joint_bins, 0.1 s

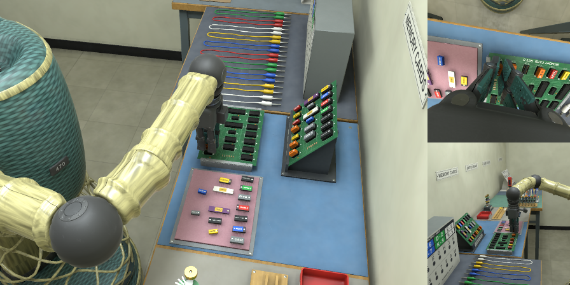R joints 105 2 93 106 105 89 -91, 489 266 60, 0 0 -100, -26 97 0, 9. Torso joints 468. Camera 989 -457 911, -40 60 -69, 83 55 0

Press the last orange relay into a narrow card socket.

127 128 128 127 128 129 119 0 128
